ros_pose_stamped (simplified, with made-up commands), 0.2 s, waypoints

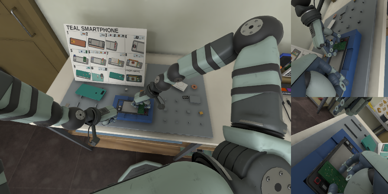R 420 -97 45, -10 0 -99, 40 92 -4, 15, tips 14 20 91, 14 58 92, 6 37 54, -8 36 48. L 373 45 86, 1 -1 -100, -46 89 -1, 0, tips 18 -37 67, 14 -40 104, 5 -36 62, -8 -33 56. Base. Head -18 57. Camera 121 -22 629, 51 -16 -84, -31 -95 0
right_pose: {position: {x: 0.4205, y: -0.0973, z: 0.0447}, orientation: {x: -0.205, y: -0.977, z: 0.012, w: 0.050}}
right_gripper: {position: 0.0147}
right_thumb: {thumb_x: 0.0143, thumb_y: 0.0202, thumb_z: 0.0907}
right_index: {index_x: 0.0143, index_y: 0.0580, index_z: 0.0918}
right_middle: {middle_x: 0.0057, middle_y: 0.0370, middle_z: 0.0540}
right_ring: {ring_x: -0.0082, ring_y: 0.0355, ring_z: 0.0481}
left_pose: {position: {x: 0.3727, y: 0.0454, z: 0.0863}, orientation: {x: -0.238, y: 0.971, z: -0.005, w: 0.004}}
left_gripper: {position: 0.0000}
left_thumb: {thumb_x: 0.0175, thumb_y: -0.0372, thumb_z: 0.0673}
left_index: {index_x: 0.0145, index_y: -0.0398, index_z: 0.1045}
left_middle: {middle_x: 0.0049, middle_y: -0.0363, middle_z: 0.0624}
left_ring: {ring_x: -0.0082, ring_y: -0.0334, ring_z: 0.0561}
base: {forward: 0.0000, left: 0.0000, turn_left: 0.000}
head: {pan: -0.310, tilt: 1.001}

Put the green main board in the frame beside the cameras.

right_pose: {position: {x: 0.4206, y: -0.0975, z: 0.0467}, orientation: {x: -0.205, y: -0.977, z: 0.012, w: 0.050}}
right_gripper: {position: 0.0001}
right_thumb: {thumb_x: 0.0148, thumb_y: 0.0248, thumb_z: 0.0887}
right_index: {index_x: 0.0151, index_y: 0.0529, index_z: 0.0897}
right_middle: {middle_x: 0.0057, middle_y: 0.0370, middle_z: 0.0539}
right_ring: {ring_x: -0.0082, ring_y: 0.0346, ring_z: 0.0489}
left_pose: {position: {x: 0.3729, y: 0.0457, z: 0.0863}, orientation: {x: -0.238, y: 0.971, z: -0.007, w: 0.004}}
left_gripper: {position: 0.0001}
left_thumb: {thumb_x: 0.0176, thumb_y: -0.0373, thumb_z: 0.0676}
left_index: {index_x: 0.0143, index_y: -0.0398, index_z: 0.1048}
left_middle: {middle_x: 0.0049, middle_y: -0.0361, middle_z: 0.0625}
left_ring: {ring_x: -0.0082, ring_y: -0.0332, ring_z: 0.0563}
base: {forward: 0.0001, left: -0.0002, turn_left: 0.001}
head: {pan: -0.307, tilt: 1.000}
